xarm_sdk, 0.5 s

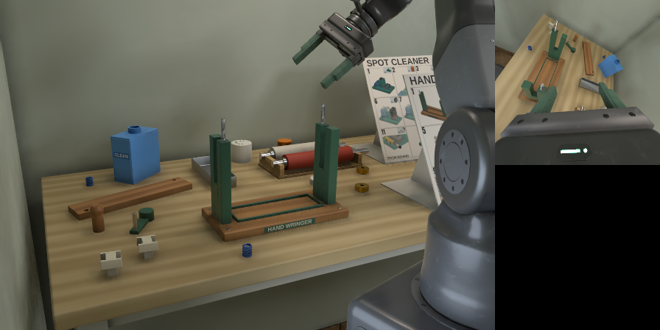R 553 -204 1098, 32 69 -65, 89 2 46, 82. Base. Camera -160 549 1230, 74 -60 -32, -63 -78 0
arm.set_servo_cartesian([552.7, -204.2, 1098.3, 144.7, -37.7, 114.4])
arm.set_gripper_position(634)
base.move(0.0, 0.0, 0.0)

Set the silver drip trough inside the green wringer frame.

arm.set_servo_cartesian([662.5, -155.8, 1037.1, 157.3, -22.2, 135.1])
